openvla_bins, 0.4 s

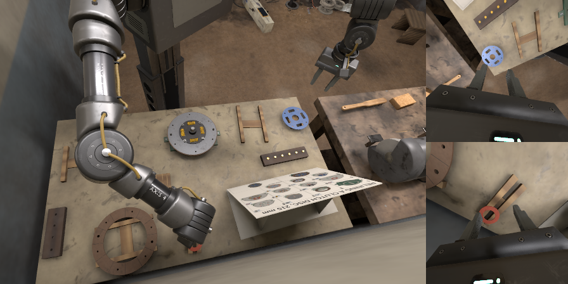R -67 300 755, -9 44 89, 51 -75 42, 68. L 381 -205 784, -9 45 89, -86 -49 16, 43. Base. Camera 878, 9 -45 -89

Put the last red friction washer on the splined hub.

129 135 126 120 164 198 158 128 128 128 128 128 128 99 128 128 128
